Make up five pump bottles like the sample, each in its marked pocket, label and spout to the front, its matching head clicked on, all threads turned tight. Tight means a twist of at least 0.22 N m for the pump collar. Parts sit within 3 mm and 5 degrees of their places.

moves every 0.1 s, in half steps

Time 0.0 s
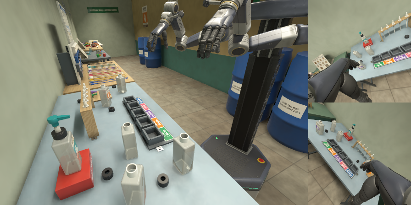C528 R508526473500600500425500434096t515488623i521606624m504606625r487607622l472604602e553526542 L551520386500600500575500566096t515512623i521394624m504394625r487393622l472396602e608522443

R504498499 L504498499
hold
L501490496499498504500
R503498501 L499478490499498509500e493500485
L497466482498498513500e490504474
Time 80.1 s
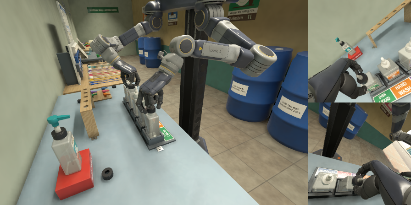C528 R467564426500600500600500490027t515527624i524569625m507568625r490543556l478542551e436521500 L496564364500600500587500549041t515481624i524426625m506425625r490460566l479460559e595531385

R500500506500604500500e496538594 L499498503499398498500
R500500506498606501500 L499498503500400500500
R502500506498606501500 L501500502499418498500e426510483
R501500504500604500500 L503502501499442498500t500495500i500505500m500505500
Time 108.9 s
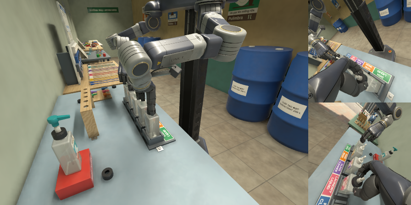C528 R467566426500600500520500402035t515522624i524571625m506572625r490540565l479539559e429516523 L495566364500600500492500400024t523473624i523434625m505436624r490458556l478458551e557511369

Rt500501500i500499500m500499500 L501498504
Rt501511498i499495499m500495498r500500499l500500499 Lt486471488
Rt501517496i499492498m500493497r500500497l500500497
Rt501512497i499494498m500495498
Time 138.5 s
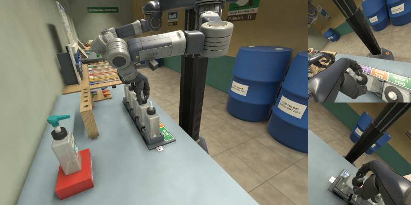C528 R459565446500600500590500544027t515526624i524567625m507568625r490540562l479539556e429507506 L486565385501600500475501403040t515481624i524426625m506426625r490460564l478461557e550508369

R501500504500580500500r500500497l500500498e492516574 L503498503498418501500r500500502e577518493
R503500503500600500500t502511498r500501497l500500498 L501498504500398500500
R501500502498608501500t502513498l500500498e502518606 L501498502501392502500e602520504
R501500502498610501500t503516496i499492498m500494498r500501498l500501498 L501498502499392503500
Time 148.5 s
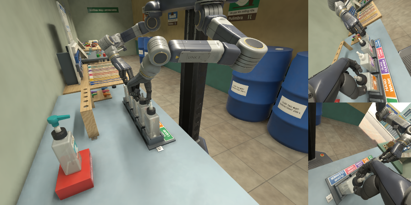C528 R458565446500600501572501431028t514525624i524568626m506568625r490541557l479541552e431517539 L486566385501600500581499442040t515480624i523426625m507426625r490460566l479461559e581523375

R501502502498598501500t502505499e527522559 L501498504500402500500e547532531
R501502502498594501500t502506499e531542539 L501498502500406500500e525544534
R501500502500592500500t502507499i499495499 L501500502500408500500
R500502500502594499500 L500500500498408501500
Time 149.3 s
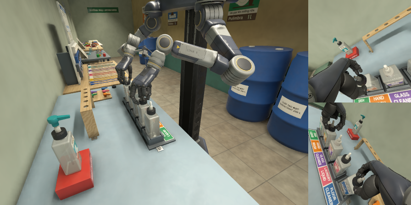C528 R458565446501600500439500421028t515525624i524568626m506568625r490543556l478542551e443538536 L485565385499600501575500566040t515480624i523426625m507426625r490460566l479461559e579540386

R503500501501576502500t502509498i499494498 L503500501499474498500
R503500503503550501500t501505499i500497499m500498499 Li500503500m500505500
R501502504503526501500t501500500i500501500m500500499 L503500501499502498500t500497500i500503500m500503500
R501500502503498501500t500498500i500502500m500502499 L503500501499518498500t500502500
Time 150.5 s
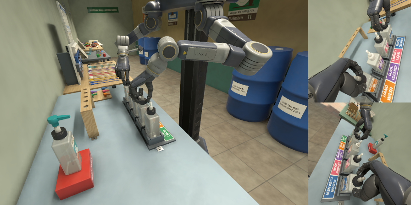C528 R459566447500600501509501400041t515519624i524575625m506574626r490539562l479539556e436522547 L486566385501600500595499470027t516475624i524433625m506433625r490460561l479460555e586525378

R499498498497408499500r500501503l500500502 L501498502501594502500t499487497i499504499m500508497r500500497l500500498
R500496500497406499500l500500501 L501500502500596500500t499486497i500505499m500510497l500500498
R503498501499402498500r500500501l500500501 L501500502500598500500t498487497m500509497r500499498l500500498e414470474
R503498501499396498500r500500501l500500501 L501500504502602499500t498489497i500504499m500508497
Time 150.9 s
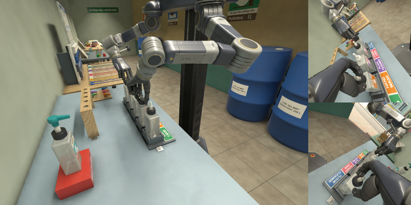C528 R458566446500600500564501423041t515519624i524575625m506574626r490540565l479539558e431517539 L486566385500600499560499420026t516474624i524434625m506433625r490460558l479460553e571521372

R503498501499392498500 L501500502500606500500t498490498i499502500m500507498r500499499l500499499
R503498501500392500500e486480395 L501500502500602500500t498491498i499501500m500506498r499499499l500499499e400464494
R503498501498392501500 L501500504500582500500t497492498
R501500502498396501500e499470396 L503500503499560498500t498494499i500501500m500504499r500499499
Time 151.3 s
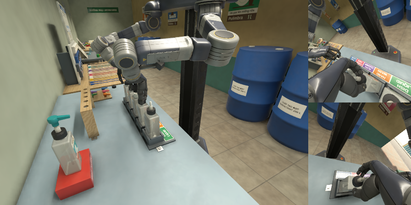C528 R458566446500600500600500503041t515519624i524575625m506574626r490540566l479539559e429514518 L485566385499600501484500401027t516475624i523433625m506433625r490459557l479459552e552514371

R503500501500416500500 L503500503499536498500t500498500m500502500r501500500
R503498501501438502500t500504500i500496500m500495500 L503500501499518498500t501501500i500499500m500499500
R501498502501464502500t500505500i500495500 Lt500502500i500498500m500498500
R501500502501484502500i500495500m500495500 L503500501498502501500t500503500i500496500m500497500
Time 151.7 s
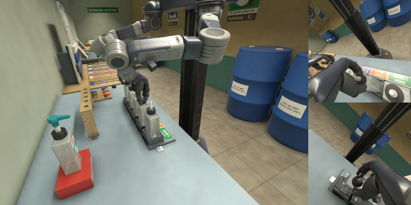C528 R458566446500600500587500550034t515522624i524572625m506570626r490540566l479539559e430510505 L486566385500600501466501406030t517477624i523432625m506431626r491459557l479459551e547512371

Rt500504500i500496500m500497500 Lt499504500i500496500m500496500
Rt500503499m500497499 Lt499504500i500495500m500495499r499501504l500501504
R501498502500500500500t501510498i499495499m500495498r500500498l500501498 Ll500501503
Rt501516496i499493498m500492497r500500497l501501497 L501500502t499501500r499499505l500502506
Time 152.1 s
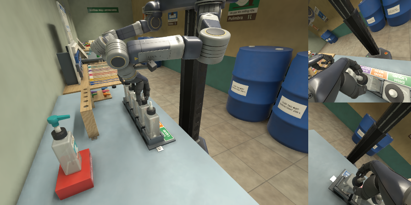C528 R458566446500600500586500552028t515525624i524569626m506568625r490540565l478539559e430510504 L486566385500600500466500406039t516481624i523427625m506426625r490460560l478460554e548512371

R501498502500504500500t501516496i499492498r500500497 L501500502500496500500r500500505
R501500502500522500500t501516496i499491498m500491497r500500497l501501498 L501498502500476500500l501501504
R501500504500546500500t501515496i499492498r500500497l500500498e493508540 L501498502500452500500r500501503e538510494
R503500503500576500500t502514497m500492498r500500497l500500498 L503498503500426500500
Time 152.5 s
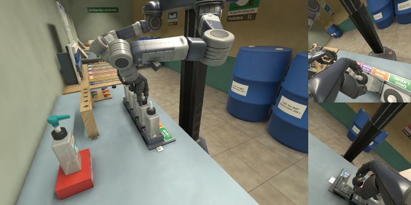C528 R458566446500600500591500542026t515526624i524567625m506567625r490540562l479540556e429511508 L485566385500600500478500402040t515481624i523426625m506425625r490460565l479461559e552514371

R501500502500596500500t502513497i499494498m500493498r500500497l500500498e497524591 L503498503500404500500r500500501e589530502
R501500502498606501500t502511498i499495499r500501497l500501498 L501498504498392501500
R501500502498608501500t502510498i499496499m500495498l500501498e509524604 L501500502498390501500e600534519
R501500502500608500500t502509498r500501498l500501498 L501500502501392502500
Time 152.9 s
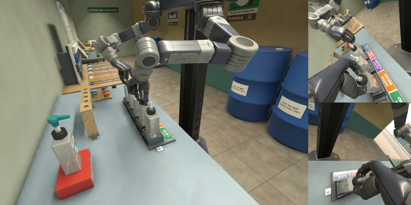C528 R458566446500600500596500472027t515526624i524568625m506567625r490541558l479540553e430516529 L486566385501600499548499412040t515481624i523426625m506425625r490460566l479461559e573521373

R501500502500606500500t501508498i499496499m500496499e519510588 L501498502501396502500e579522526
R501500502498602501500r499501499l500501499 L501498502501416502500
R501500502498598501500e528526556 L501498502501440502500t500496500i500503500m500503500
R501500502499594498500t502509498r500501499e532546536 L501498502500464500500t500495500i500504500m500504500
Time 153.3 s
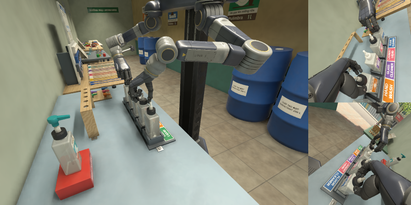C528 R458566446500600500540501408027t515525624i524568625m506567625r490542557l478542551e434519545 L486566385500600500594500467039t515480624i523427625m506426625r490460566l479461559e586525377

R501500502499592498500m500495498r500502499 L501498502500482500500t500495500i500504500m500504500
R500500500500594500500t502510498i499495499 Lt500495500i500504500m500504500
R500500500501598502500 L501500502500504500500t500496500i500504500m500504500
R500500500501602502500 L503500501500514500500t500501500i500505500m500504500
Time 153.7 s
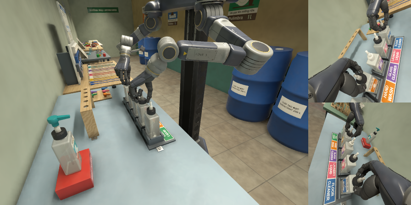C528 R458566446501600500471500404027t515525624i524568625m506567625r490543556l478542551e441531545 L485566385500600500596500474029t515476625i524431625m506431625r490460566l479461559e587525378

R500500500501606502500t502511498 L503500501500524500500t500498499i500501500m501500500
R501500502501594502500 L500500500500540500500t501484496i499505498m500504498r500500499l500499499
R501500502503572501500t502510498e519532419 L501500502500554500500t502471491i499510497m500509496r500500497l500500498e465484482
R501500502503548501500t501505499i499498499m500497499 L501500502500562500500t502467487i498515495m499514494l501500497
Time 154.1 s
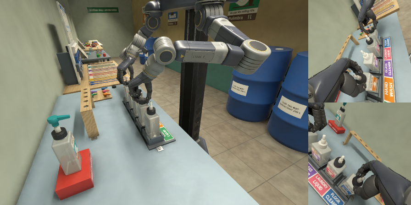C528 R459566446501600499421500438027t515526624i524568625m506567625r490543556l478542551e447543528 L486566385500600500588500453027t516474624i523432625m506432625r490460565l479461559e582523375

R501500504503524501500t500499500i500500499m500501500 L501498502500566500500t502469488i498516495r500500497l501500497
R499500504502496499500t500498500i500502500m500502500 L501498504500566500500t501470489m500515494r500500497
R499500503500468500500t500497500i500503500m500503500 L501498504500564500500t501471489i498517495r500500497l500500498e441480485
R501500502500436500500t500497500i500504501m500504500 L499498504500564500500t500479493i499512497m500511496r500500497l500500498
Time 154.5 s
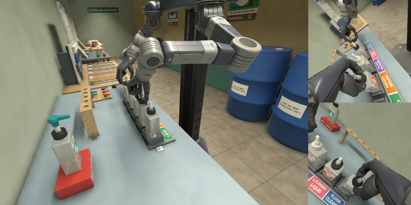C528 R458566446501600500418500443032t515523624i524570625m506569625r490543556l478542551e447543527 L486566385500600500551500414025t516472624i524432625m506432625r490460561l479461555e571520372

R501500504500410500500t500496500i500504500m500505500r500498502l500499502e472452591 L499498504500564500500m500510497l500500498
R501500504500398500500i500503500r500499503l501498503 L501498502498566501500r500499497l500499498
R501500504500394500500t500498500r500498507l501498506 L501500502500566500500l500499498e434474495
R501498504497398499500r500500505l500499503 L501500502500556500500t499478493m500511496
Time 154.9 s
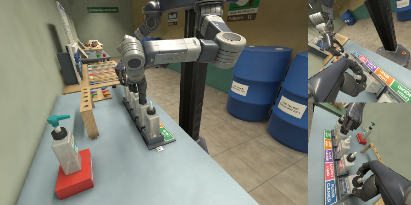C528 R458566446500600501467501406040t515520624i524574625m506574625r490542558l478540553e440531544 L486566385500600500510500401025t517472624i524432625m506432625r490460558l479460553e557515370

R501496502497406499500r500499502 L503498501500540500500t498475491i498514496m500512495r499499499l500499499
R502496499497418499500r500500502l500500502 L503498501500526500500t497470489i497517495m500514495
R502496499497436499500 Lr500499499l500499499
R502498499497456499500t500505500i500495500m500495500r500499504l501499503 L503500501500504500500t495470489m500513495r500499499
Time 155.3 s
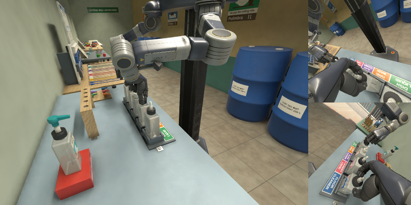C528 R458566446500600500536500407040t515519624i524574625m507574625r490541564l478540558e434519546 L485566385500600500484501401024t520472624i523432625m506433625r490459557l478459551e552514371

R503498501499474498500
R503498501499488498500i500495500m500495500
Rt500501500i500499500m500499500 Lt494471489r500499500
Rt500508498i499496499m500497499r500500499
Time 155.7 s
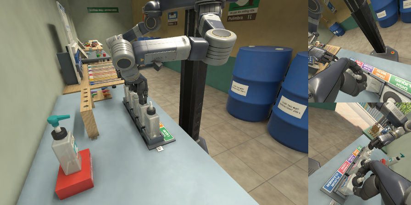C528 R458566446500600500547499412031t515523624i524569625m506569625r490540566l479539559e434519545 L485566385500600501483501401024t520472624i523432625m505433625r490458556l478459551e552514371

Rt501520495i499491498m499491497r500500497l500501498 Lt493471489
Rt503529490i498485496m499486495l501500497
Rt503526491r500500497l501501497
Rt503525492r500500497l501501497 Lt492471489i499516495
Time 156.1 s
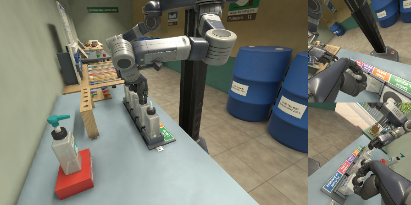C528 R458566446501600500547499412026t515527624i524568625m506567625r490540563l479539557e434519545 L486566385500600501484501401024t520472624i523432625m505433625r490457556l478459551e552514371

Rr500500497 Lt496477492i499513496m500511496
R501500502500512500500t503528490i498484496m500486495r500500497l500500498 L501498504500490500500t497491498i499505499m500504499
R501500502500526500500t503529489i498484495r500500497l500500498 L501498504500478500500t500501500i499499500m500499500
R503500501501542502500t503530489l500500498 L503500501498472501500t500502500i499498500m500498500
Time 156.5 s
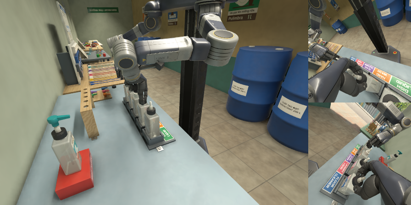C528 R458566446501600500539500408026t515527624i524567625m506567625r490540559l479540554e434520546 L485566386500600501492501400027t519474624i523432625m505432625r490457556l478459551e554515371

R503500501501556502500r500501498l500501498 L503500501498472501500t501502500i500497500m500497500e522504497
R503500501500562500500 L501498502500474500500t501503500i500496500m500496500
R500500500500564500500 L500498500500472500500t499506500i500494500m501494500r500501504l501502502
R500500500500564500500t506530488r500501499l500501499 L500500500500458500500t497505500i500497500m501496500l501502505
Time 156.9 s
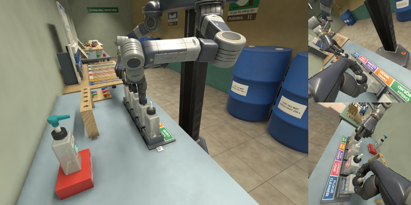C528 R459566446500600500502500400025t512527624i524567625m506567625r490541558l479541552e437525547 L486566386500600500510500400034t520477624i523428625m505428625r490457556l478459551e560516370

R500500500500564500500 L503500501500444500500t496503500r500503504l500501504e554516504
R501500502500564500500t510530489i497486496m499485494r499501499 L503498501501444502500r500501505l500501503
R501500502501564502500e512540452 L503498501501454502500t498496500i501503500m500503500r500501506l500500505
R498500501501564502500t514530489m499483493r499501499 L501498502500470500500t499494500i501505500m500505500
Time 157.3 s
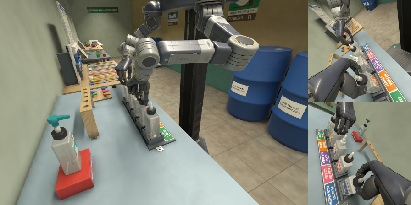C528 R459566446500600500451500413024t507527623i524566625m506567625r490542557l478542551e441534540 L486566385500600500550500413039t516480624i523426625m506426625r490460564l478461557e571520372

R498500501500564500500 L501500502500484500500i500505500
R499500503502554499500t517530489r500501499 L501500502500498500500t500495500i500505500m500505500
R499500503502540499500 L501500502500506500500t500496500i500505500m500505500
R499500504501522502500t518531488i497489496e502504474 L499498503500518500500t500501500i500501500m500505500
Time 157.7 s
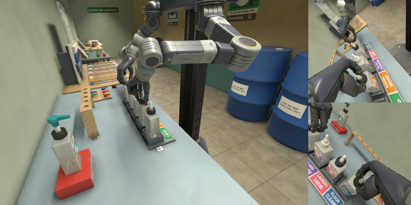C528 R459566446501600500422500437024t507527623i524563624m507568625r490543556l478542551e445541529 L486566385500600500554500416029t515476625i524431626m506432625r490460566l478461560e572520372

R499500504501510502500 L501498502500528500500t500495499i499503499m500501499
Rt520531488 L501498504498544501500t501482495i499508498m500506497r500500498l500500498
L501498504500558500500t502470490i498514496m500510495r500500497e443478491
Rt521532487m498482492 L499498504500564500500t501469488i498516495m500513495r500500497l501500497
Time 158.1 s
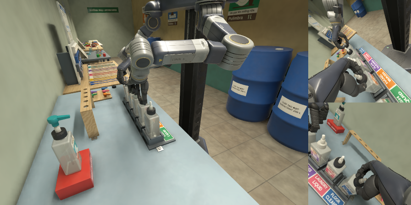C528 R459566446500600500420500440024t507527623i524563624m507569625r490543556l478542551e444541528 L486566385500600500531500405026t517474624i524432625m506434625r490460565l478460559e563517371

L499498504500564500500t498469488i498517495m500513495r500500497
Rt522532487 L501498504500554500500r500500497l501499498
L503498503500540500500t492469488i498518494r500500497l501500498
L503498503499522498500t490470488r500500497l500500498e475484499
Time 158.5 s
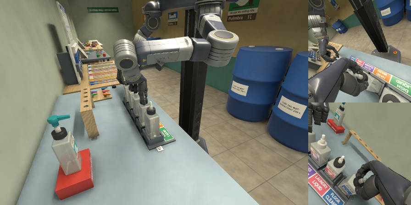C528 R459566446500600500420500439024t509527623i524564624m507568625r490543556l478542551e444541528 L486566385500600501487501401024t525473624i523432625m505436624r490460561l479460555e553514371

L501498502499510498500t488469488m500510496r500500497l500500498
hold
Lt487469488r500499498l500499498
R499502503500502500500t515527491i497490497m499485494 L503498503498500501500t496476492i499515496m500507497
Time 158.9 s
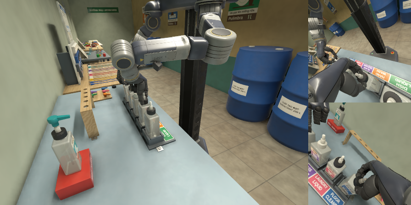C528 R459566446500600500421500439025t511527624i524564624m506568625r490543556l478542551e444541528 L485566385501600501483501401024t518472624i523431626m505437624r491460558l479460553e551513370

R499502503500490500500t498509498i500497500m500494499 L503498503498490501500t498491498i500506499m500503499r499500500l501500500
R503500503500476500500t485480506i502508503m501507503 L501498504500478500500t502501500i500499500m500499500r500501501l500501501
R504498505500472500500t485477507i502509502m501512504 L501498504500472500500t502502500i500498500m500498500
R502500508502474499500t486477505i501508500m500510501 L501498504500472500500t502503500i499497500m500497500
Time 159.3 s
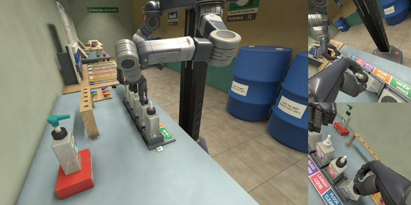C528 R458566445500600499429500430007t525543619i524563625m506567625r490543556l478542551e443539532 L486566385501600500497500400027t518475624i523429626m505435624r490460559l478460553e556515370

R502498512502478499500t486478504i501506500m500507500 L501498504498472501500t501503500i500496500m500496500
R500496515500484500500t486469504i500509501m500508500r500499502l500499501 L500498506498468501500t499507500i500494500m500492501r500500503l500500502
R501482516500490500500t484465504i500508501m500504500r500498506l501498505 L500496506500450500500t497505500i501497500m501493501l501502503e545512503
R497470518502494499500t482462503m500502500r500499505l500498504 L500496506500434500500i501500500
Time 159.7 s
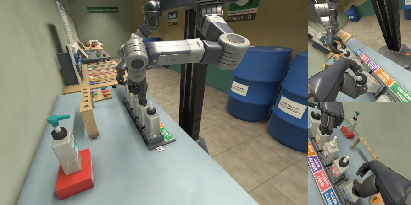C528 R459564444500600499437500422024t525537620i524573625m506576625r490541558l478541553e442537534 L486566385501600500525500403040t518480624i523424626m505428625r491460561l479461555e563517371

R481462525502486499500t480461502r500499503l501498504e482472522 L502496506498434501500t498501500m501498500r500500502l501501502
R456466528500472500500t482474498r500500502l501498503 L500498506498446501500t498496500i500504500m500503500r499499505l500499504
R438488536500454500500t502505500r500500502 L499498503500466500500t499495500i500507500m500505500e529506506
R424516547500440500500t508503501m500499500r500500504l500501503 L500500500501484502500t499495500
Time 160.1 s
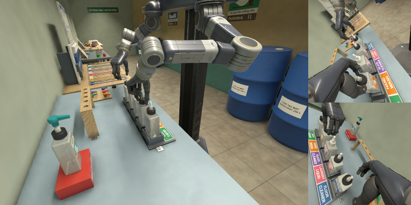C528 R450559451500600501454501411061t506500623i524575625m506576625r490541563l479538557e440530546 L485566386501600500561499420035t515478624i524428626m506429625r490460565l479461559e574521373

R427530556499436498500t509512501e527452613 L500500500501498502500t500496500i500507500m500505500
R435534562497440499500t505512501e523450587 L503500501500504500500t500496500i500507500m500505500
R438534563498442501500t502507501e513450563 L503500501500512500500t500501500i500504500m500505500
R439534565498440501500t501507500i499495500m500496500r500500499l500500499e509468535 L501500502500524500500t501491498i499504498m500502499r500500499l500500499
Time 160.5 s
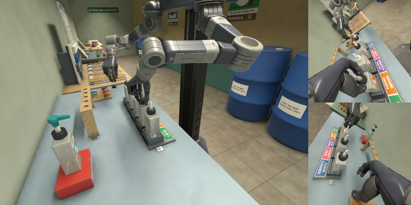C528 R437565461501600501492501400047t515513624i524576625m506575625r490541566l479539559e445519565 L486566385500600500560500420029t515477625i524434626m506433626r490459566l479461560e574521373

R437536566498438501500t500504500i499499500m500499500r500500501l501500500 L501500502500536500500t502478494i499509497m500506497r500500497l500500497
R435540568500434500500t500508499i499497500m500497500r500499500 L501498502500550500500t502466488i498514495m500511495l501500497
R433542573500428500500t500503500i500501500m500501500r500500501l500500501 L503498501500562500500t501467488i498517495m500512495r500500497e438476490
R426544579500422500500 L503498501500570500500t499468488i497519494m500513495r500500497l501499497
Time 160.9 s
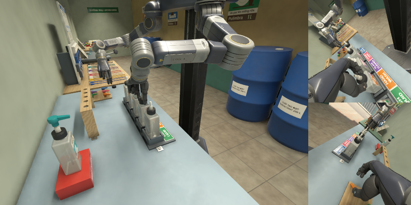C528 R420575478500600501545500411037t515521624i523573625m506573625r490540566l479539559e445519565 L485566385500600500527500404025t521474624i524433626m506435624r490460563l479461557e564517371

R423546583498420501500 L503498501500570500500t496469489
R424546580500420500500t500499500e451482429 L503498501500558500500t492470488i497520493r500500497l500500498
R433540573501428502500e449476424 L503498501499540498500t488470488i498521493m500509496r500499497l500500498
R450528555501446502500 L504498501499522498500t485470488l500500498
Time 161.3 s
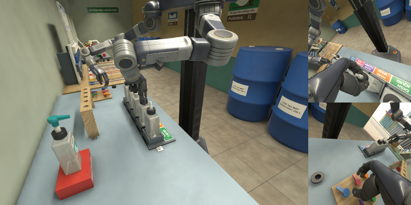C528 R404585495501600499586499449040t515519624i523574625m506574625r490540566l478539560e436517552 L485566385500600500487500401022t528473624i522432626m505439624r490459560l479460554e553514371

R470518537503464501500 Lt484470488r500499497l500499498
R488508516503482501500 Lt483470488l500499498
R499500504503494501500 Lt482470488r500499498
Lt481470487l500499499
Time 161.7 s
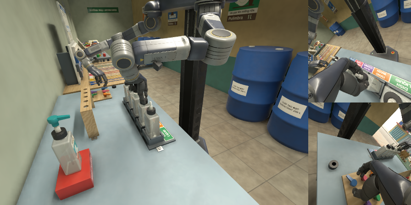C528 R399587499501600499593499464040t515519624i523574625m506574625r490540566l478539560e433516546 L485566385500600500484500401022t527473624i523432626m505439624r490459557l478459552e552514371

hold
hold
hold
R504498499 Lt482469487i499521493r500499499
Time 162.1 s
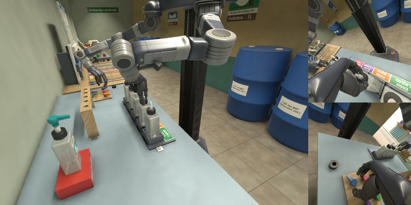C528 R399587499501600500593499464040t515519624i523574625m506574625r490540566l478539560e433515546 L485566385500600500485500401023t524473624i523432626m505438624r490458556l478458551e552514371

hold
R504498499
hold
Li497519494m502509496
Rt500501500 Lt486471488i497518494
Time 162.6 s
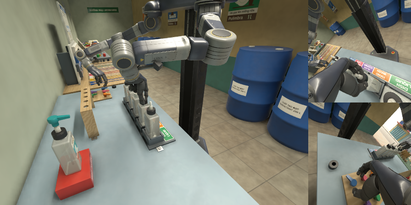C528 R399587499501600500593499464040t515519624i523574625m506574625r490540566l478539560e433515546 L485566385500600500485500401023t523473624i525432626m505437624r490457556l478458551e552514371

R504504501t500504500i500499500m500499500 L504498501500496500500t494486497i499509498m501504499
R503512501t501511498i500495499m500495499r500500498l501500498 L505498503500484500500t499500500i500501500m499500500
R503518501t500504500i500498500m500498500r500500499l501500499 L503498503498476501500t500502500i500499500m499499500e522502497
R503522501501502502500t501510498i500494499m500495499r500500498l500500498 L503500501498474501500t500502500i500497500m499497500
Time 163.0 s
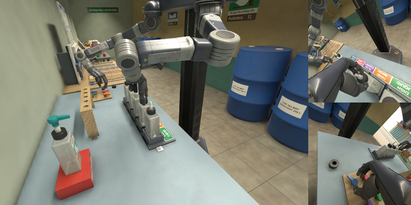C528 R399590499501600500593499464029t516527623i523570625m506571624r490540565l479539559e433517545 L486566386500600500496500400026t523476624i526431626m504437625r490457556l478458551e556514370

R503522501t499501501i500497501m500497501r500500501l500500501 L502498499500478500500t500503500i500496500m500496500
R503518501t499501501i500497501m500496501 L500494500500486500500t497507499i499492499m501490500r500502502l500501502
R502512499t499500502i500497501m500497501 L502484499500492500500t495507500m501490500r500501503l501502503
R502506499t500503500i500494500m500495500 L504472499t494500500i499500499m502496500r500500505l501502506
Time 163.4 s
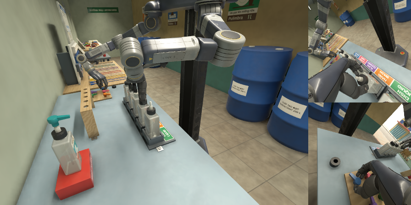C528 R399594499500600500593500463024t515528625i523567626m506567626r490540566l479539559e433519544 L486565385501600500508500400041t521482624i525424625m505427625r490459557l478459553e559515370

R503502501t500505500i500493500m500495500 L510454491501496502500t495503501i499498500m501495501r500501506l500500504
R503500501t500501500i500498500m500495500 L517436482501492502500t497500500i499500500m501498500r500501503l500500502e520470490
Rt501506499i500496499m500498499 L529436466500486500500t498507500i499493500m500492500r500500502l500500502e528468489
Rt502516495i499493497m500495497r500500498l500500498 L540450452500480500500t499501500i500498500m500497500r500500502e539476492
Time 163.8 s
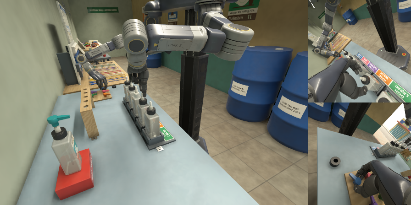C528 R399594499500600500593500463020t515529625i524563626m506563626r490540566l479539560e433519544 L488554383500600500513500401044t516483624i524423625m506424625r490459562l478460557e563510368

Rt503524492i498489496m499491496r500500497 L547468443500476500500t499508500i500493500m500492500e547484496
Rt503524491i498488496m499490496r500500497l501500497 L550480438500476500500t500504500i500497500m500496500r500500502l501500501
R503496501i498487496m499489496r500500497 L552488438500476500500t500509500i500492500m500493500r500500502
R503494501r500500497l501501498 L552490440500474500500i500495500m500495500l500500501
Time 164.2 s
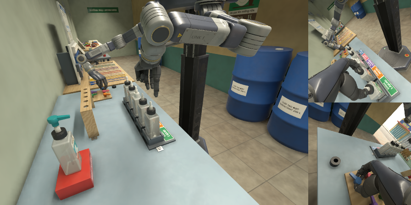C528 R399594499500600500593500463017t515532624i524563626m506563625r490540563l479539557e433519544 L499548368500600500532500405060t515491625i524416625m506415625r490459565l479460559e574508368

R503488501r500500497l501500498 L551490440500474500500t500507500i500493500m500493500r500501501e539488503
R503484501r500500497l500500498 L552490438499474498500t500508500i500492500m500494500l500501501
R502480499 L553488435499474498500t500508500i500492500m500493500
R502476499r500501497l500500498 L553486433500474500500t500508500i500493500m500496500
